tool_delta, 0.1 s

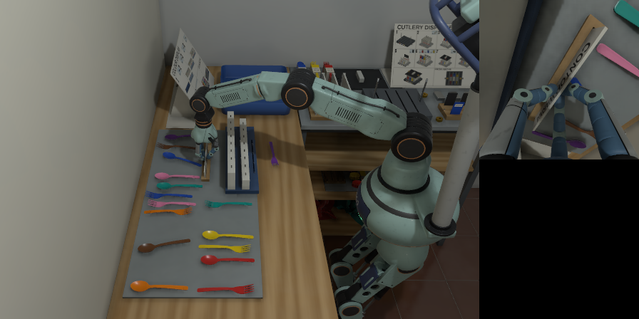R -111 1084 1293, 0 100 0, -100 0 -1, 5, tips 0 -11 147, 8 6 146, -8 6 146. Base. Camera 1973, 1 65 76, 100 -2 0

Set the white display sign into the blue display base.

R500500493500500500495t500504499i498498499m502498499 B500500500
